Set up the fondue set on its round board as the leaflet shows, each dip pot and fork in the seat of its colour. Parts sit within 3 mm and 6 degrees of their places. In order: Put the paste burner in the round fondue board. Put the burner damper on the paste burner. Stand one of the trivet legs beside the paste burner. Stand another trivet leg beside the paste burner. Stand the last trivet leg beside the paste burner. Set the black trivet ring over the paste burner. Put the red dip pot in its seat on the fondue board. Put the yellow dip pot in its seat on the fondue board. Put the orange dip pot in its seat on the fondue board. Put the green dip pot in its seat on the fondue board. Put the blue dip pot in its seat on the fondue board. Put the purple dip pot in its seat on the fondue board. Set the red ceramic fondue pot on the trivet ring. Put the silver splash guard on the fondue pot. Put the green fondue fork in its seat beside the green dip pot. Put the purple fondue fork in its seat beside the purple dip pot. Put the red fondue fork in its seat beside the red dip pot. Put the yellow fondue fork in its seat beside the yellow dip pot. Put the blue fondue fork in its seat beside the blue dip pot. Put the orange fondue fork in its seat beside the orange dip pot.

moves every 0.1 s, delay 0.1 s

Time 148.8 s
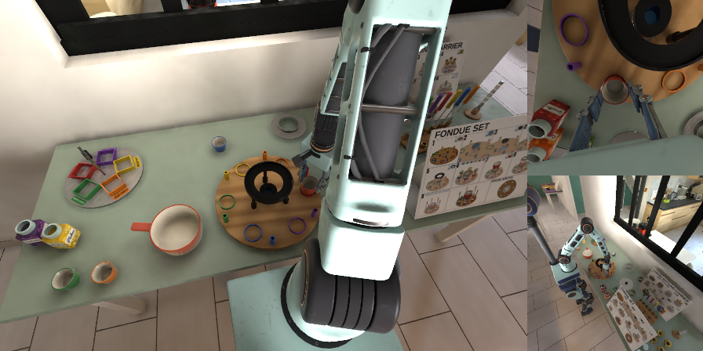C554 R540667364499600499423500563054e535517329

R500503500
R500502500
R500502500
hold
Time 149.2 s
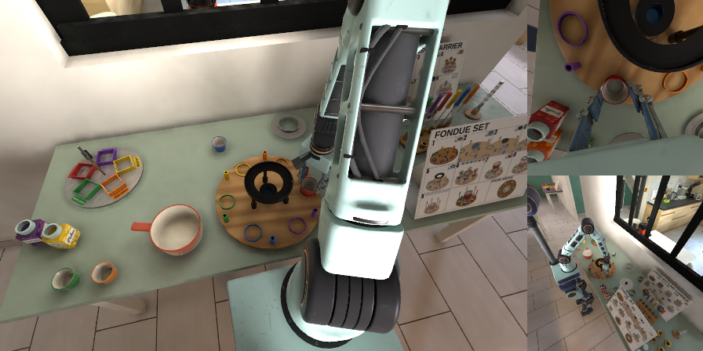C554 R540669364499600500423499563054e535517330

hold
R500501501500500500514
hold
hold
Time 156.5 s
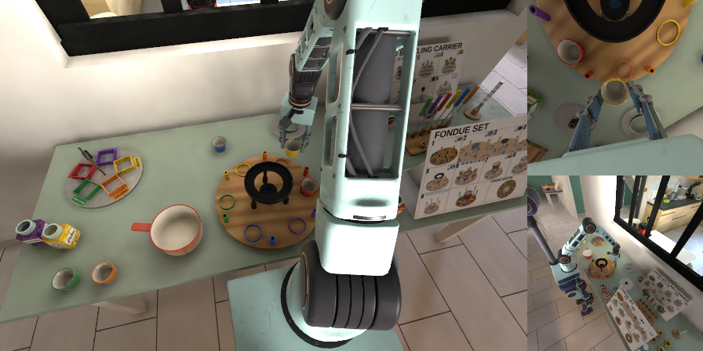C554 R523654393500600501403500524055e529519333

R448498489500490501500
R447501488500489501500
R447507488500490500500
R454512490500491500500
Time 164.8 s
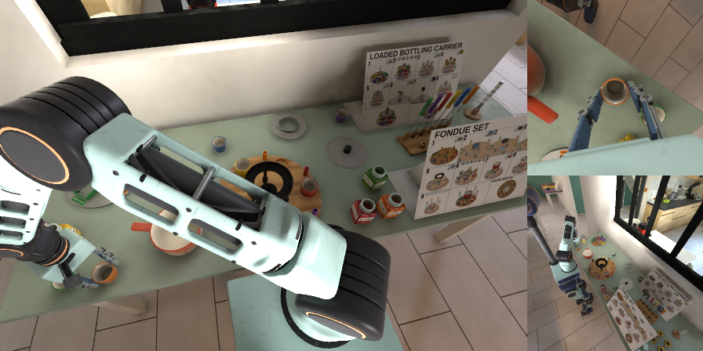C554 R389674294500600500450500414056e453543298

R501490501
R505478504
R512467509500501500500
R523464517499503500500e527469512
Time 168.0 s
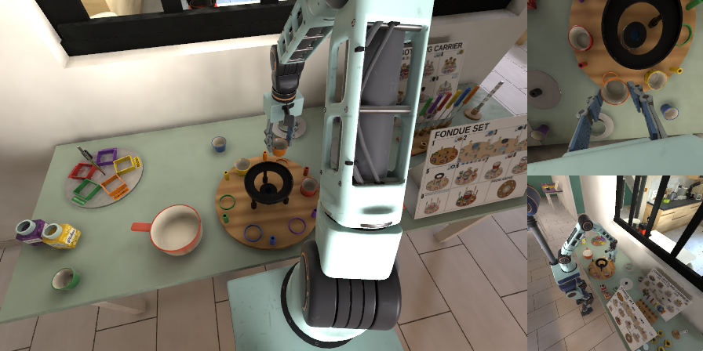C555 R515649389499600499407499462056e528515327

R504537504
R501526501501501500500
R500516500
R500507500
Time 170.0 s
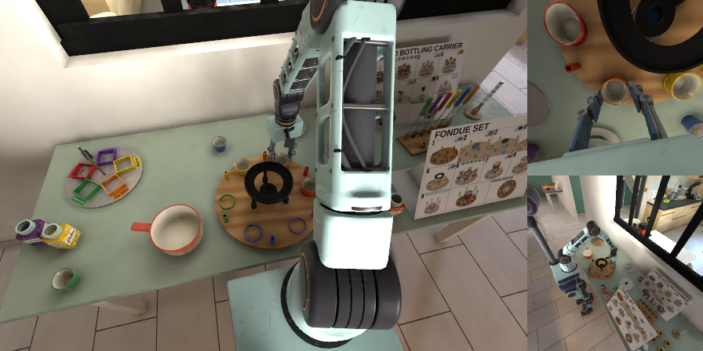C554 R517669391500600500406500465056e529527340

hold
R500500500500500500513
hold
hold
hold
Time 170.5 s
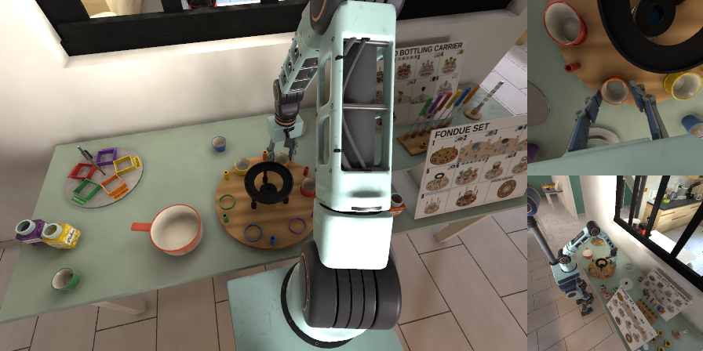C554 R517669391500600500406500465068e528527340

R500494500
R500483500
R495471500500499500509
R488462499500498500500
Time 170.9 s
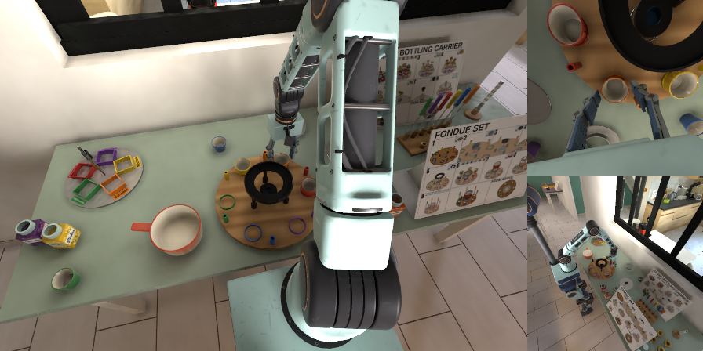C555 R517665391500600500406500465069e529525338

R475464498500495500500
R460472496500491500500
R451485496500489500500
R446494496500487501500
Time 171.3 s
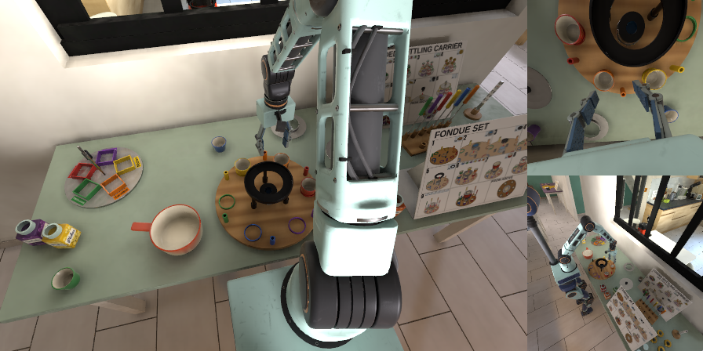C554 R506651390500600501409500458078e525518331

R447499494501487501500
R447502490501486501500
R447503485501486501500
R449504480501486501500
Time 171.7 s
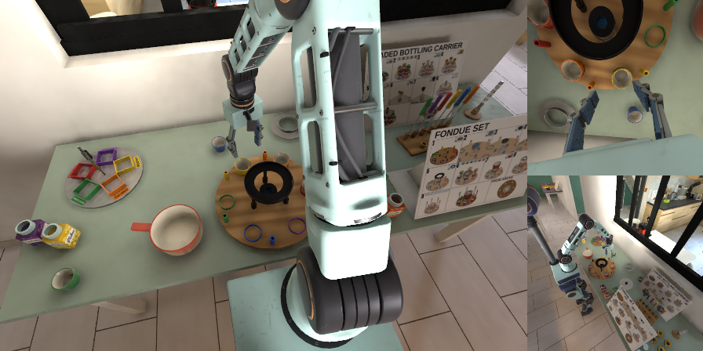C554 R483649387499600501419500441078e516518330

R451503476501486501500
R452503473501487501500
R453503471501486501500
R455503470500486501500
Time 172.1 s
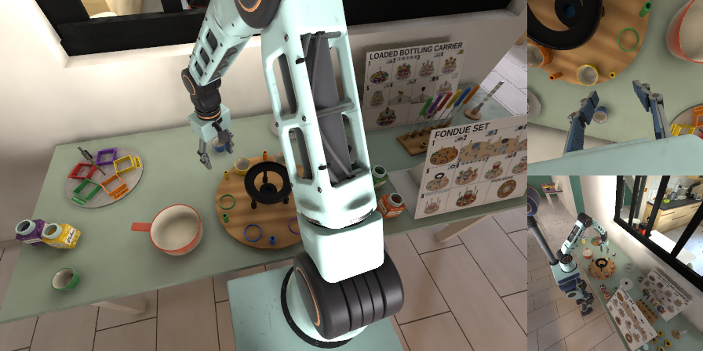C554 R462651377497600502433500425078e506519328

R456503468500486501500
R458504467501486501500
R458504465500486502500
R458503464500487502500
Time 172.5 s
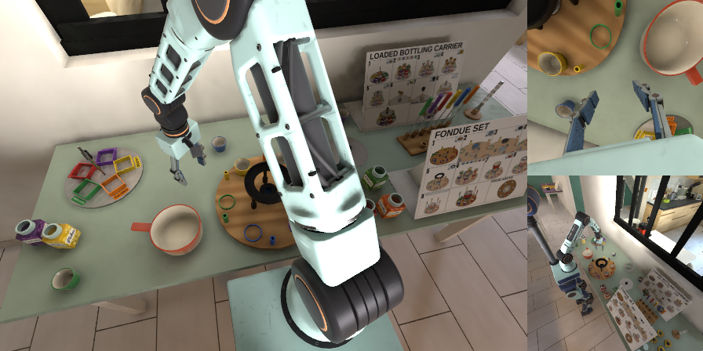C555 R443652363496600503451500413078e496520325

R458503464500487501500
R460503464501486501500
R461503464501486502500
R461503462500486502500
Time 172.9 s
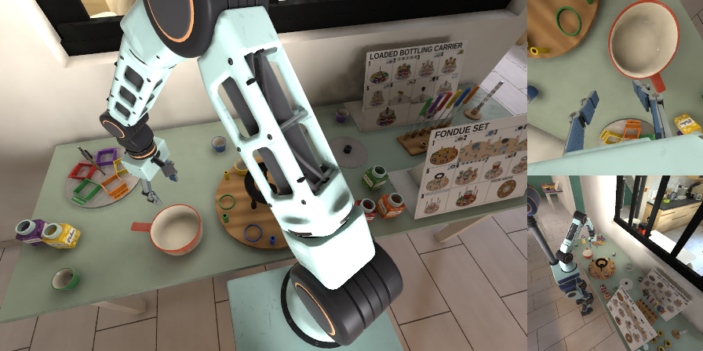C554 R425654347494600502469500405078e487522321

R460503462500486501500
R460503462500486501500
R461503463500487502500
R461504462500487502500
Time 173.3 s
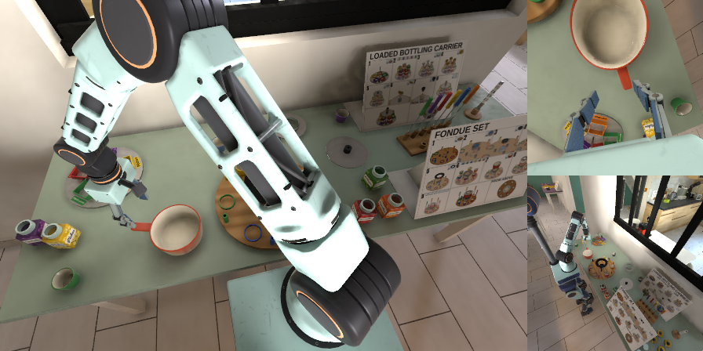C554 R406655328492600501492500400078e475527315

R460504462500486502500
R461504463500486501500e478518492
R461504462500486501500
R461505462500486502500
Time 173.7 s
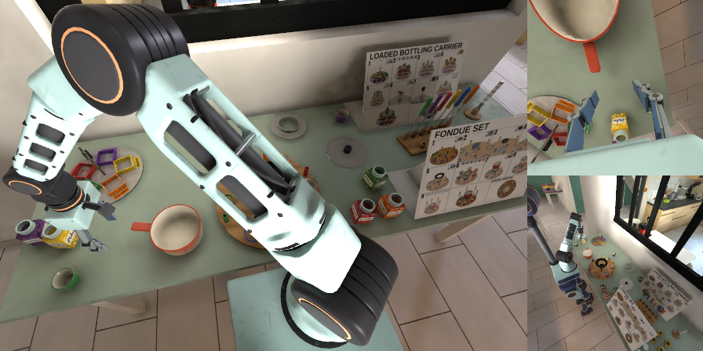C554 R391657314490600499510500401078e467533312

R461507462499487502500
R463509465499489501500
R467511469500492501500
R472513473500495502500
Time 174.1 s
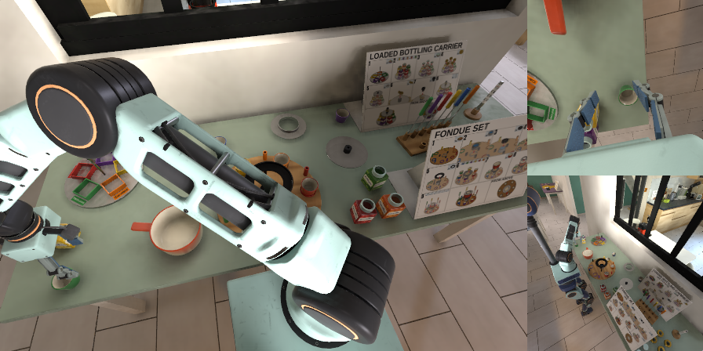C555 R372660296490599496531499405078e453547304

R481513481
R490512491500499501500
R495509496
hold
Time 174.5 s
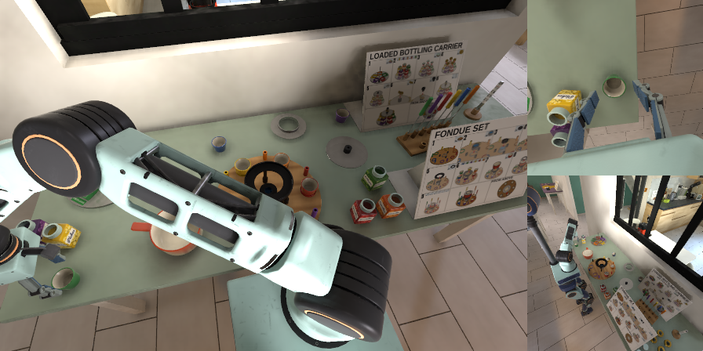C554 R366665289489599496534500406078e449552300

hold
hold
hold
hold
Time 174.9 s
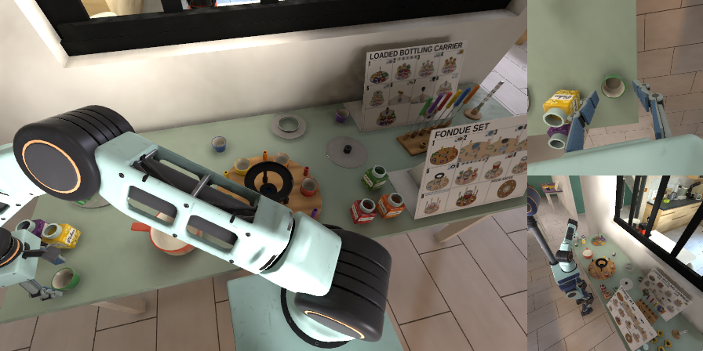C554 R365666289489599496534500406078e449553300

R498504501
R497509502
R497514502
R498516501
R499513501
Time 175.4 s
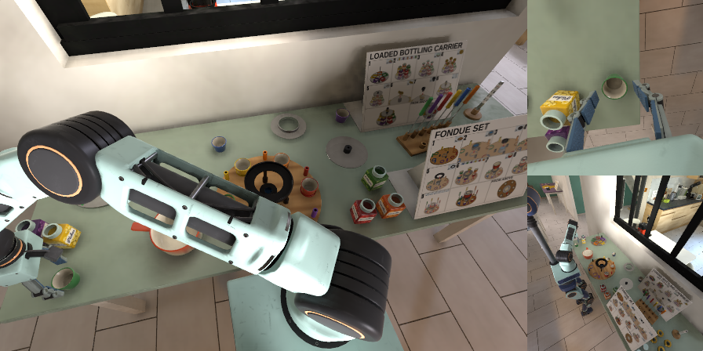C554 R364669290489599496534500406078e448556300

R500508500
R501504500
R500501500
hold
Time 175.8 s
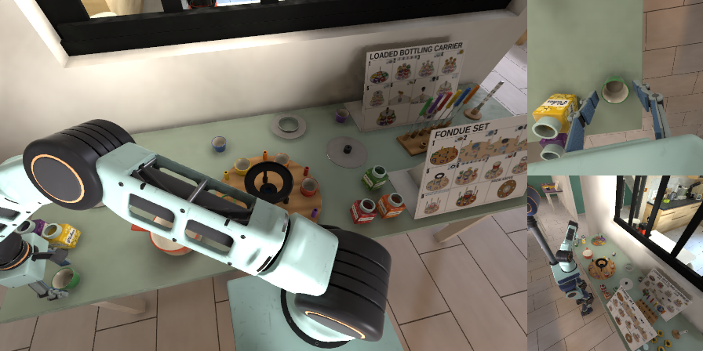C554 R364673290489599496534500406078e447559300

R500500500500500500460
R500500500500500500460
R500500500500500500460
R500500500500500500460
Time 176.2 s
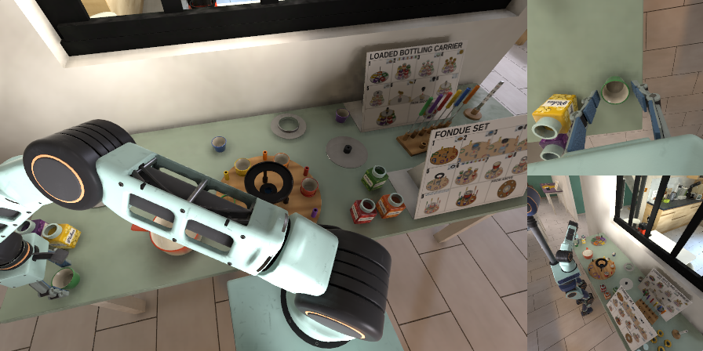C554 R364674290489599496534500406067e447559300

R500500500500500500460
R500500500500500500490
R500499500500500500490
R500496500500500500490
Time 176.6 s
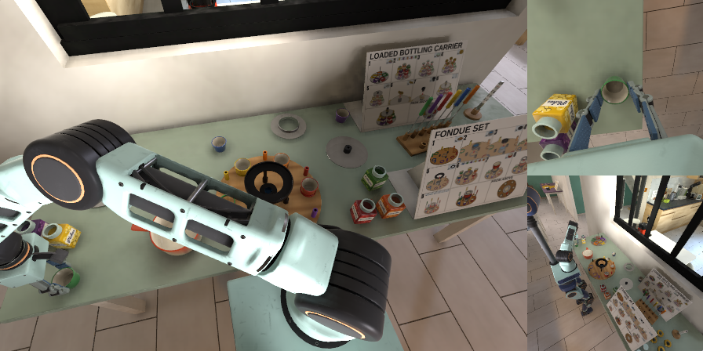C554 R364673290489599496534500406055e447559300

R500490500
R502478501500501500500
R506467503500503500500
R515460509500506500500
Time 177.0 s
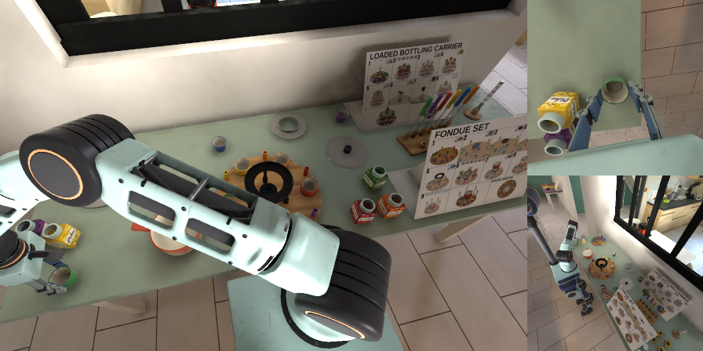C554 R364669290489599496534500406055e448555300

R525460514500508500500
R533467519500509499500
R539475522499510499500
R543484525499510499500
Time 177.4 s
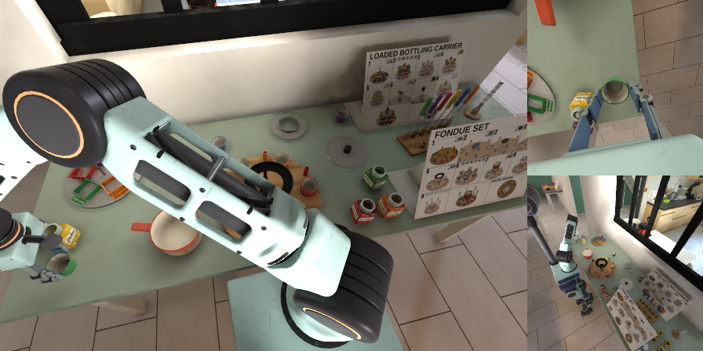C554 R374653295487599498523501403055e458538303

R545489526500510499500
R545494525500510499500
R546498525500510499500e529479510
R546500526500510499500e527482509
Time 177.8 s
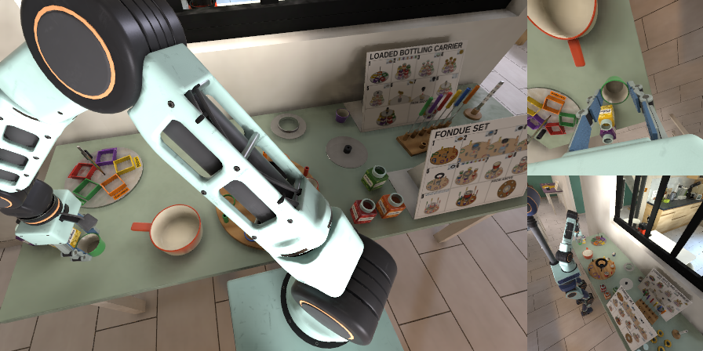C554 R393647306487599499508500400055e472524306

R545501526499510499500
R546501526499510499500
R545501525500510499500
R546501525500510499500
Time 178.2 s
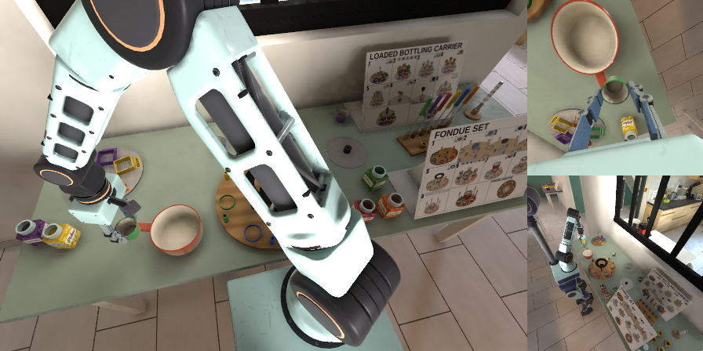C554 R413648318487599500493500400055e484517310

R546501525500510499500
R546501526500510499500
R545501526500510499500
R546502526500511499500
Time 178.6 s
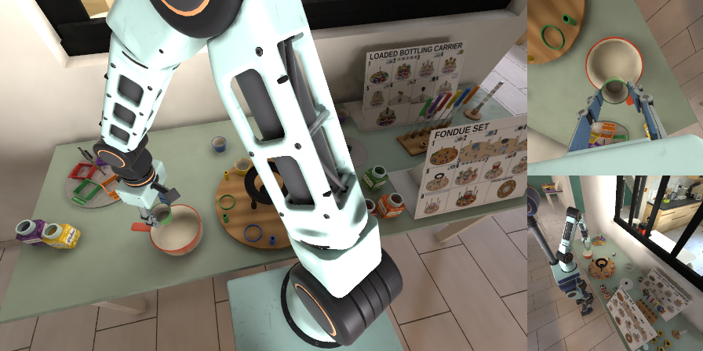C554 R433648329488599502478500402055e495511311

R547503526500510499500
R545506525500510500500
R544510524500510500500
R542514524500510499500
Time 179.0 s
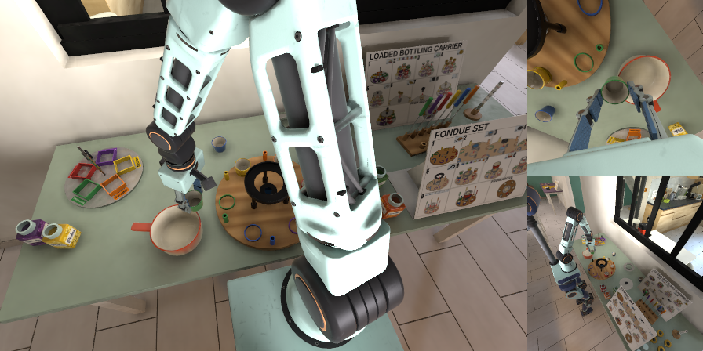C554 R452650340488599504463500407055e505509313

R539518522500508499500
R529523516500506500500
R518523510
R510519505501501499500
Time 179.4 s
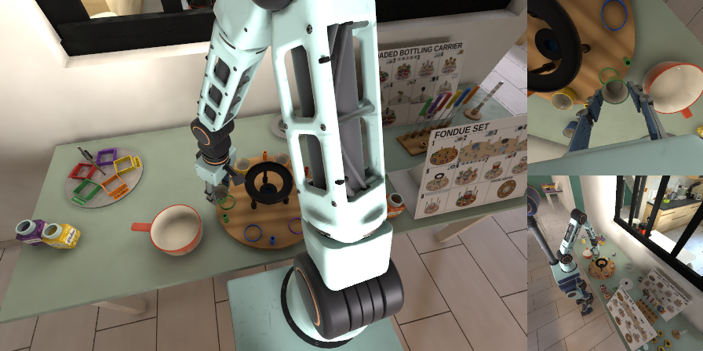C555 R468658349489599505452499412055e510511320

R504513502
R501507500
hold
hold
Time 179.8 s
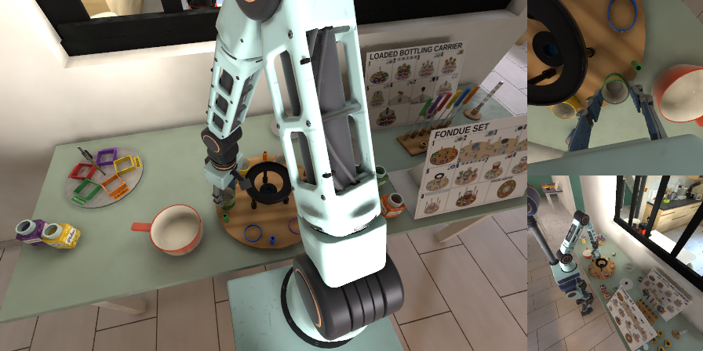C554 R471664351490599506451500413055e507515323

hold
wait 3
R498503501
R497507501
R497508501
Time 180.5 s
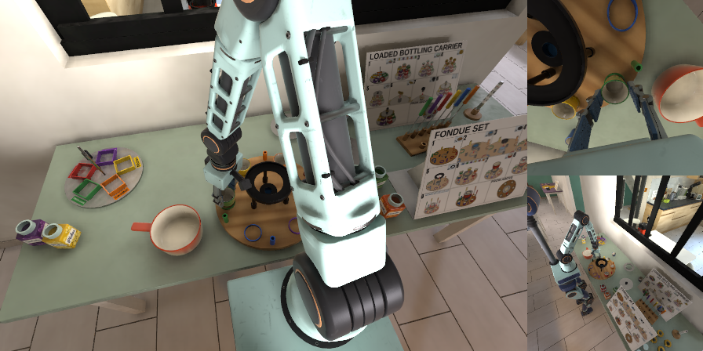C554 R471665351490599506451500413055e506515324

R499506501
R500505500
R500504500
R500503500
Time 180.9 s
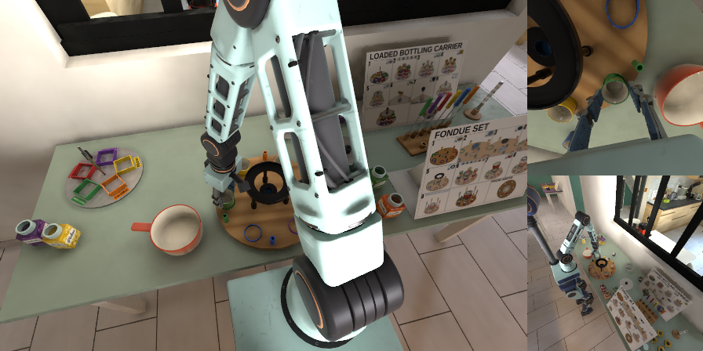C554 R470668351490599506451500413055e504517325

R500502500
R500502500
hold
hold
